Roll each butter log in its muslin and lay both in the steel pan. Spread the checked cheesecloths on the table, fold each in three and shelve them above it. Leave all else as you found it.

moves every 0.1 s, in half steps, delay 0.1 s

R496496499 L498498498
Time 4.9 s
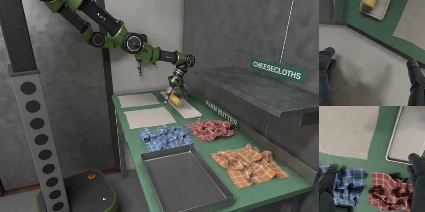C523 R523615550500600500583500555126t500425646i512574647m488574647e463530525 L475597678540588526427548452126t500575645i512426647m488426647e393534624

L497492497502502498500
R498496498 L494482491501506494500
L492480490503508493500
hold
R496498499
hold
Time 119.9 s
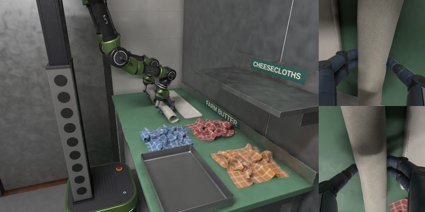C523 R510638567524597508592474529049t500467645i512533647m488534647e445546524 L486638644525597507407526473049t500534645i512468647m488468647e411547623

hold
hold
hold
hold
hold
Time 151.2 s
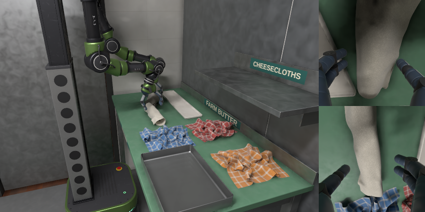C523 R489627557521597507593477530081t500450645i512549647m488549647e424549511 L488637634510600500401510503090t500554645i512447646m488447646e422544622

Li500501500m500501500
L496506499
hold
hold
hold
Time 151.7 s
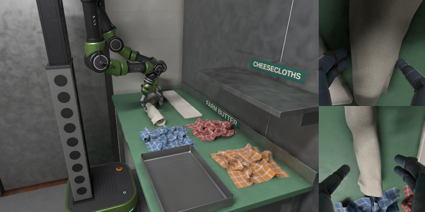C523 R489627557521597507593477530081t500450645i512549647m488549647e424549511 L488640634505600500400505503090t500554645i512447646m488447646e427542622

Lt500494500i500505500m500505500
Lt500486500i500513500m500513500
Lt500486500i500513500m500513500
Lt500487500i500513500m500512500
Lt500488500i500512500m500512500
Lt500488500i500512500m500512500
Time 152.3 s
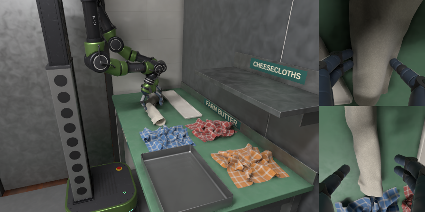C523 R489627557521597507593477530081t500450645i512549647m488549647e424549511 L488640634505600500400505503063t500540645i512460646m488460646e427542623

Lt500488500i500512500m500512500
Lt500499500i500501500m500501500
Lt500491498i500507499m500507499
Lt500483495i500513497m500513497
Lt500478494i500517496m500517496
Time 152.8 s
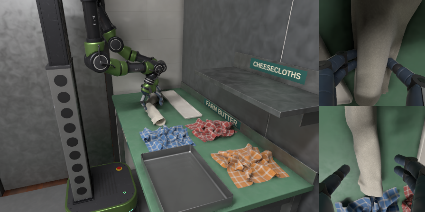C523 R489627557521597507593477530081t500450645i512549647m488549647e424549511 L488640634505600500400505503050t500533646i512467647m488466647e427542623

Lt500479494
hold
hold
hold
hold
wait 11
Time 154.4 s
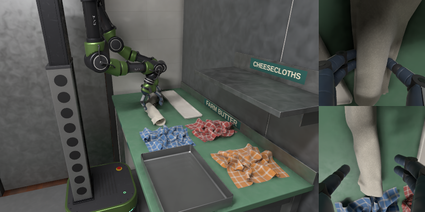C523 R489627557521597507593477530081t500450645i512549647m488549647e424549511 L488640634505600500400505503048t500532645i512467647m488466647e427542623

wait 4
L498494498
L498490498500498498500
L496484499499496496500
L496478499501494494500
L494476499501494494500
L493476497501494494500
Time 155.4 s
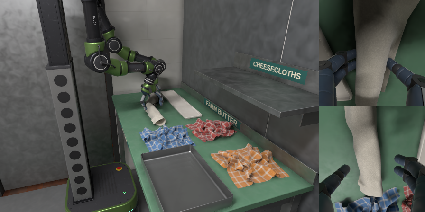C523 R489627557521597507593478530081t500450645i512549647m488549647e424549511 L487638634508600500400508501048t500532645i512467647m488467647e424543622

L495476497499494494500
L493474497499494494500
L496476499
L496482499
L498488498500498498500
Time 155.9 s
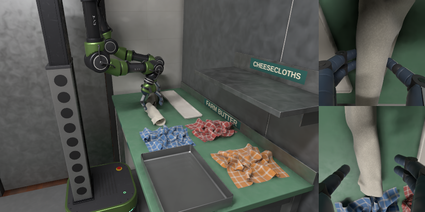C523 R489627557521597507593477530081t500450645i512549647m488549647e424549511 L487633633512599500401512497048t500532645i512467647m488467647e418545621

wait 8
L498498500
hold
hold
hold
hold
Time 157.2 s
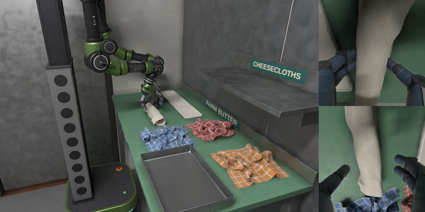C523 R489627557521597507593477530081t500450645i512549647m488549647e424549511 L487632633512599500401512496048t500532645i512467647m488467647e417546621

hold
hold
hold
hold
hold
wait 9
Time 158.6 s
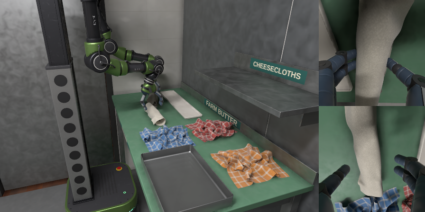C523 R489627557521597507593477530081t500450645i512549647m488549647e424549511 L487632633512599500401512496048t500532645i512467647m488467647e417546621

hold
hold
hold
hold
hold
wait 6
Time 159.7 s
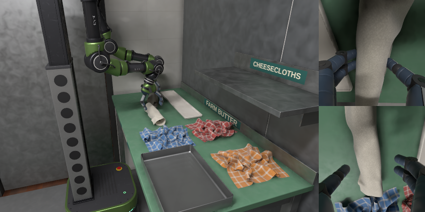C523 R489627557521597507593477530081t500450645i512549647m488549647e424549511 L487632633512599500401512496048t500532645i512467647m488467647e417546621

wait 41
L493490497500498498500
L487482499501496496500
L479472497500494492500
L473466498502490489500
L469462497502490489500
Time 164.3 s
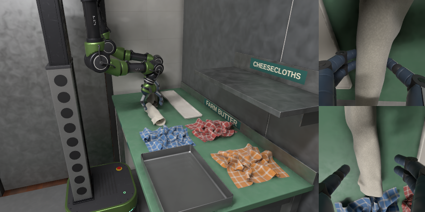C523 R489627557521597507593478530081t500450645i512549647m488549647e424549511 L485630633514599501401514495048t500532645i512467647m488467647e413547621

L467462497502488489500
L469462497500488490500
L468462495500488490500
L468462495500490490500
L466462495502490489500
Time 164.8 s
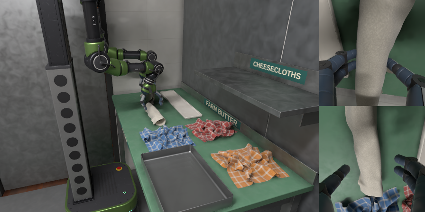C523 R489627557521597507593477530081t500450645i512549647m488549647e424549511 L479623633522598503403522486048t500532645i512467647m488467647e400549619

L464464496502490489500
L464464494502490489500
L464464494502492491500
L464464494502492491500
L464464494502492491500
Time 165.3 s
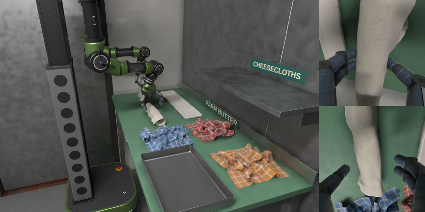C523 R489627557521597507593477530081t500450645i512549647m488549647e424549511 L472615632529596506407529480048t500532645i512467647m488467647e388549617

L463466492502492491500
L463466492502492491500
L461468492502492491500
L461468492502492491500
L461468492502492491500
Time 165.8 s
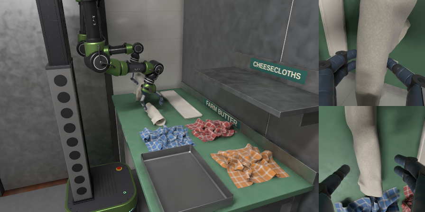C523 R489627557521597507593478530081t500450645i512549647m488549647e424549511 L465608630534593510410536475048t500532645i512467647m488467647e376548615

L467472491502494491500
L474478494501496494500
L485486495
L491492498500498498500
hold
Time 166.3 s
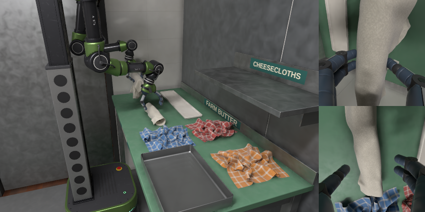C523 R489627557521597507593477530081t500450645i512549647m488549647e424549511 L459603629539591512413540472048t500532645i512467647m488467647e367545614

hold
hold
hold
hold
hold
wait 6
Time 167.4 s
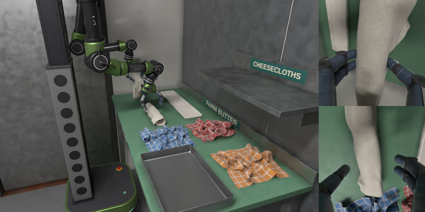C523 R489627557521597507593477530081t500450645i512549647m488549647e424549511 L458603629539591513413541471048t500532645i512467647m488467647e367545614

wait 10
L491504498
L483512496498500502500
L474522494
L472528494499500504500
L479532497499500504500
L489534498497500507500
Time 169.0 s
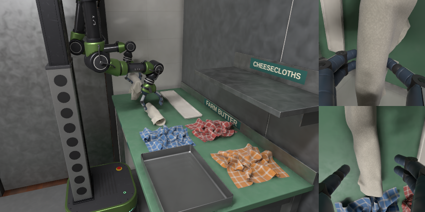C523 R489627557521597507593477530081t500450645i512549647m488549647e424549511 L455606629537592512413539471048t500532645i512467647m488467647e365545613

L502536502497500507500
L513538505497500507500
L523538509497500507500
L527538512497500507500
L529536512497500507500
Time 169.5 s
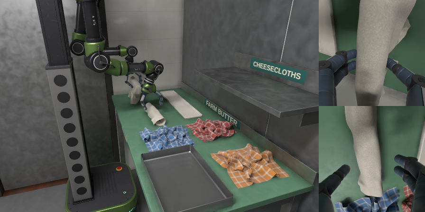C523 R489627557521597507593477530081t500450645i512549647m488549647e424549511 L456615629533594511411534471048t500532645i512467647m488467647e369546614

L529534512
L529532510497500505500
L531528509497500507500
L533528511
L533526511499500506500
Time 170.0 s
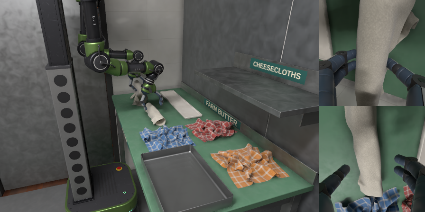C523 R489627557521597507593477530081t500450645i512549647m488549647e424549511 L463623632528596509409530470048t500532645i512467647m488467647e380548615

L536526513499500504500
L536524513497500507500
L538524512
L537522510497500507500
L537522510
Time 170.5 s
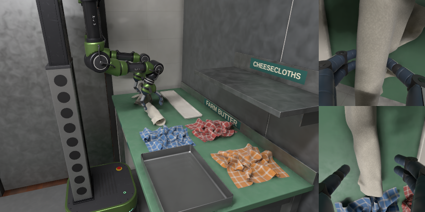C523 R489627557521597507593477530081t500450645i512549647m488549647e424549511 L470629635524597508408525470048t500532645i512467647m488467647e392549617

L537520510497500505500
L538520512497500505500
L540518512497500505500
L540518514499500504500
L540518514499500504500
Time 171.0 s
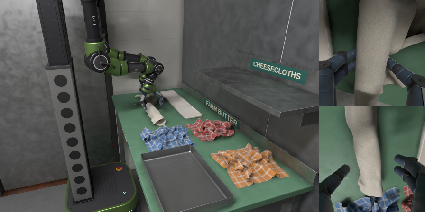C523 R489627557521597507593477530081t500450645i512549647m488549647e424549511 L479634637520598506407521470048t500532645i512467647m488467647e404548620

L538518514499500504500
L538518512499500504500
L531514509499500504500
L524510507499500504500
L513506503
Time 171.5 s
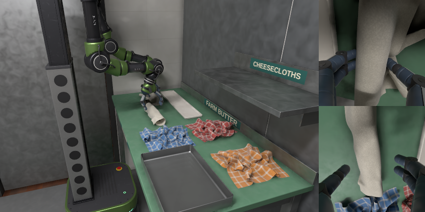C523 R489627557521597507593477530081t500450645i512549647m488549647e424549511 L487639640516599505406517469048t500532645i512467647m488467647e418545624

L504502501
hold
hold
hold
hold
Lt500480495
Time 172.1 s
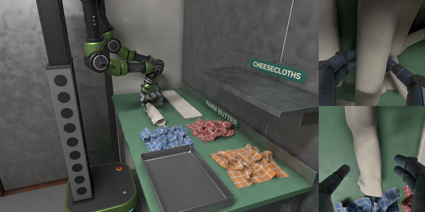C523 R489627557521597507593477530081t500450645i512549647m488549647e424549511 L489640640515599505406516469048t500532645i512467647m488467647e421544625

Lt500488497i500510498m500510498
Lt500502500i500498500m500498500
Lt500512501i500490500m500490500
Lt500513501i500488500m500489500
Lt500512500m500490500
Lt500505500i500496500m500496500
Lt500501500
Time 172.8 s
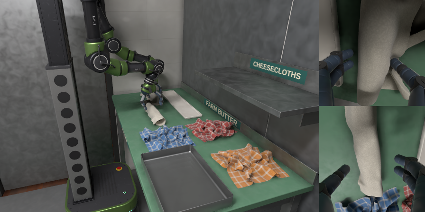C523 R489627557521597507593477530081t500450645i512549647m488549647e424549511 L489639640515599505406516469070t500544646i512457647m488457647e421544625

hold
hold
hold
L498486500502500498500
L498470500501500496500
L498452498502500491500
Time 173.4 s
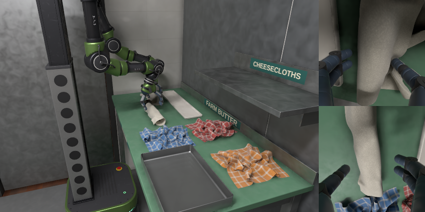C523 R489627557521597507593477530081t500450645i512549647m488549647e424549511 L489639640515599505406516469072t500545646i512456647m488456647e421544625

L498442498504500489500t500498500i500502500m500502500
L488446501504500491500t500495500i500504500m500504500
L479456507503500493500t500497500i500503500m500503500
L460466513t500497500i500503500m500503500
L443474519t500491499i500508499m500508499
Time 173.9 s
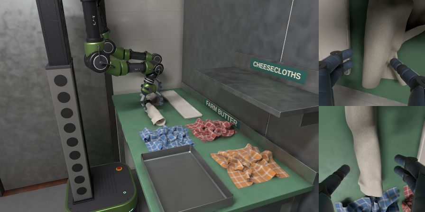C523 R489627557521597507593477530081t500450645i512549647m488549647e424549511 L488629641521597507407522470066t500542646i512459647m488459647e412547622

L427480522502500498500t500499500i500501500m500501500
L422484526t500493499i500506499m500506499
L421490524500500500500t500498500i500503500m500503500
L427496522t500494500i500504500m500504500
L431502520499500504500t500498501
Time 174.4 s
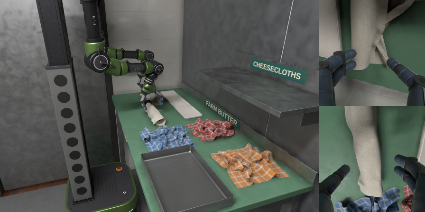C523 R489627557521597507593477530081t500450645i512549647m488549647e424549511 L474624646523597507408524470053t500535645i512465646m488465646e397549619

L435508519499500506500t500496500i500502500m500502500
L434516517500500508500t500490498i500508499m500508499
L436520516497500507500t500496500i500505500m500505500
L444522515499500506500t500500501i500500501m500500501
L455518510499500504500t500497500i500502500m500502500
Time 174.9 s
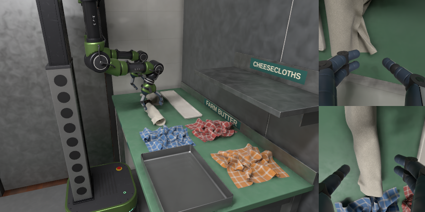C523 R489627557521597507593478530081t500450645i512549647m488549647e424549511 L460627650519598506407520470038t500527645i512471646m488471646e389549616

L473512506t500501500i500501500m500501500
Lm500502500
hold
hold
hold
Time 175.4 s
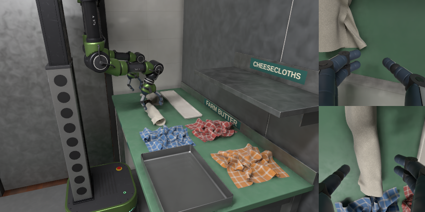C523 R489627557521597507593478530081t500450645i512549647m488549647e424549511 L454629651517598505406518470040t500529645i512472646m488472646e387549615

hold
R494496510500498500500t500503500i500498500m500498500 L500498498500494502500
R490492521t500508500i500494500m500495500 L502500500498490502500
R486488538500494500500t500503500i500498500m500499500 L506502499498482502500t500496500i500502500m500503500
R481488551502492498500t500511500i500491500m500491500 L508504500497476505500t500499500m500501500
R479490562502492498500t500503500i500497500m500497500 L510506500497472505500t500497500i500502500m500503500
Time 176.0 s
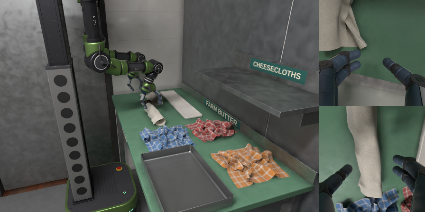C523 R487626560521597507592478532073t500455645i512545647m488546647e424549511 L455629651515599506408516465039t500528645i512472646m488472646e388549616

R476492565502492498500t500505500i500495500m500495500 L510504500497472505500t500501500i500499500m500500501
R476494567502492500500t500502500 L510506498497472505500i500500501m500500501
R476496567500492500500t500509499i500494499m500494499 L510506498497472505500t500500501m500501500
R476498569500490502500t500503500i500497500m500497500 L512506499497472505500i500501500m500501499
R475498571500490502500t500505500i500495500m500495500 L510508500497472505500t500499500m500502499
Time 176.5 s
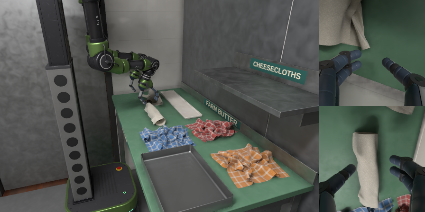C523 R483624574522597509590476537060t500463645i512539646m488540647e428549515 L457631651510599506416512446037t500527645i512473647m488474647e393549618

R474502576499490506500i500495500m500495500 L512508499497474505500i500502500m500501500
R472506578496490509500t500505500i500495500m500495500 L512508499497474505500
R473514580494488512500t500504500i500495500m500495500 L512510499495476503500t500499500
R471518582494488512500t500504500i500495500m500492500 L512510499495476503500i500501500
R473522580495488513500t500504500i500495500m500495500 L512512499495476503500i500501500
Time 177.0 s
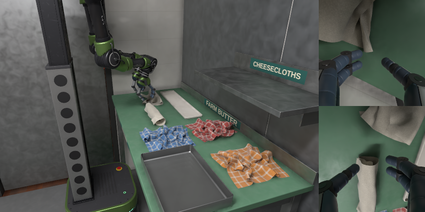C523 R478626591517598508588481544046t500469645i512532646m488533646e435548525 L460633651505600506428508431034t500526645i512475647m488475647e397549621

R476526577495488513500t500504500i500495500m500495500 L512512499495476505500
R481536570493490516500t500504500i500495500m500495500 L512514499495476505500
R485544561491490516500t500503500i500496500m500495500 L512516497495476505500
R489544550491492516500t500503500i500498500m500498500 L509516496495480503500
R491538535493494514500t500510497i500493498m500493498 L507512496494486501500
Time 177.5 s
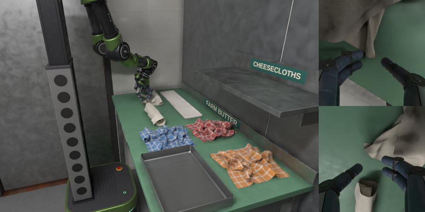C523 R473633607507600504585493552033t500475645i512525646m488525646e445541545 L462636651501600502442502419033t500525646i512476647m488475647e403548624

R494524518496496509500t500502500i500499500m500498500 L503506497496492501500
Rt500506498i500494499m500494499
Rt500495502i500501501m500502501 L499498496
hold
hold
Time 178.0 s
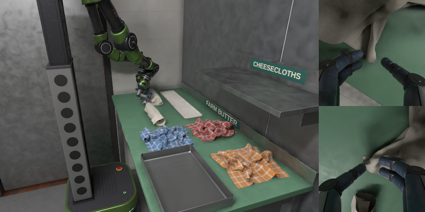C523 R472638612500600500584500555022t500481644i512521646m488520646e452532559 L463638651500600500447500415033t500525646i512476647m488475647e405548625

hold
hold
R500498498
R499498496
hold
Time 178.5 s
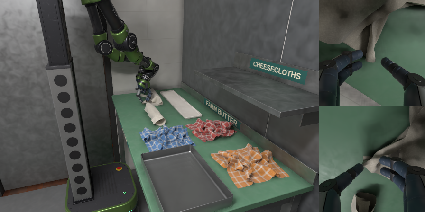C523 R472638612500600500584500555029t500476646i512522646m488523646e452532559 L463638651500600500447500415033t500525646i512476647m488475647e405548625

R499498494
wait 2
R500498498
hold
L500498498502502498500
R498496498505502497500 L498496498505504495500
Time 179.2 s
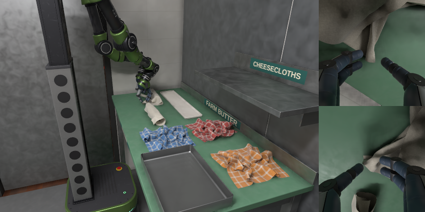C523 R472638611500600500584500555029t500476646i512522646m488523646e452533559 L463638651500600500447500415033t500525646i512476647m488475647e405548625

R498492498510502492500 L498492500510508492500m500501500
R496490499515504486500 L496490501516512488500
R496490499519504483500 L496490501517516484500
R496492499521504483500 L496490501518518482500
R498492498521504483500 L497492503518518482500
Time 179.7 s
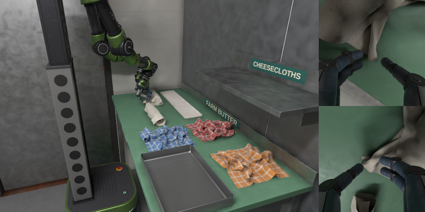C523 R472637612506600508584490553029t500476646i512522646m488523646e446539550 L463637652507600507442509419032t500525646i512476647m488476647e400549622

R498494498521506483500 L497494503519518483500
R498494498521506483500 L498496502519518483500t500499500i500501500
R496496499521506483500 L498496500519520483500
R496496499521504483500 L496498499521518483500
R496498499520504481500 L496496499520518481500
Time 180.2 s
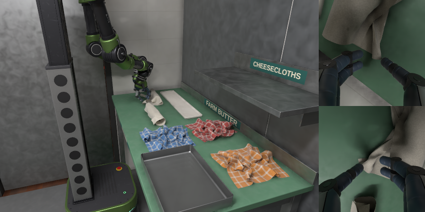C523 R472635612519596522584473547029t500476646i512522646m488523646e439545537 L463636653521596518434527430031t500525646i512476647m488476647e391549617

R498500498520504481500 L496498499518518482500m500501500
R497500497521504483500 L496498501518518482500
R497502497519504485500 L498500500517516484500
R498504498516504488500 L498504500515514486500
R498510498510502492500 L500510498
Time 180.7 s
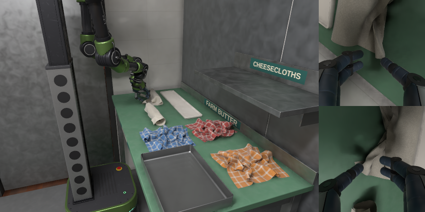C523 R472635613532588535581456539029t500476646i512522646m488523646e433547527 L463636653536589527430545444030t500524646i512477647m488477647e382548613

R498520498 L500520498
R498526498 L500526498
R500526498 L498526500
R500520498 L498520500
hold
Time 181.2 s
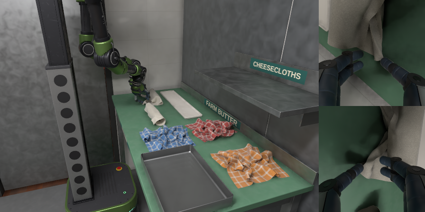C523 R472639613535586538579451536029t500476646i512522646m488523646e433548527 L463640653540587529430550449030t500524646i512477647m488477647e382548613

hold
hold
hold
R499502496t500497500 L498502498t500503501
R498502492t500496501 L496502499
R499502486 L492502500t500504501
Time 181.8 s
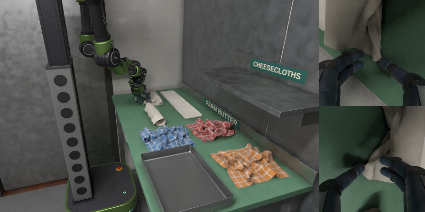C523 R471641613535586538579451536027t500478645i512522646m488523646e433548527 L463641654540587529430550449028t500522645i512477647m488477647e382548613

R498502482 L488502501
R497502478t500495501 L484502500t500505501
R497502478 L484502500
R497502478 L484502500t500506502
R497502478t500494501 L484502500
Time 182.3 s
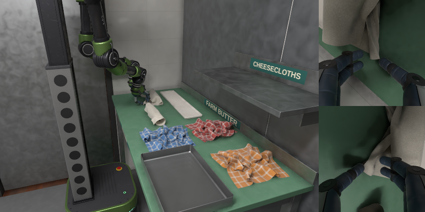C523 R472640610535585538579451536028t500477645i512522646m488523646e432548524 L461641654540587529430550449028t500522645i512477647m488477647e381548612

R497502478 L483502498t500507502
R497502476t500494502 L483502498
R497502478 L483504498
R497504478 L484504500t500507502
R497504478 L484504500t500508502
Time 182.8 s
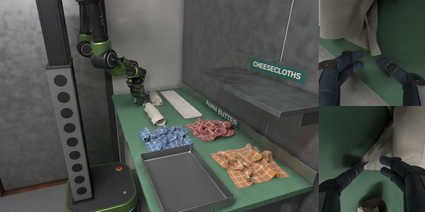C523 R471640606535585538579451536029t500476645i512522646m488523646e430548521 L459641654540587529430550449028t500522645i512477647m488477647e379548611

R497504476 L484504500
R497504476500500498500 L484504500t500509502
R497504476 L482504500
R497504478 L481504498t500510502
R497504478t500493501 L481504498
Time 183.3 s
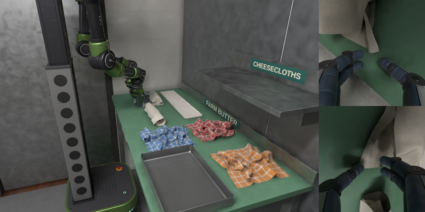C523 R471640602536585539579451536028t500477645i512522646m488523646e429549517 L457641654541587529430550449028t500522645i512477647m488477647e378547610

R496504482 L485504497
R496504484t500493502 L487504499
R497504488 Lt500510502
hold
Lt500511502
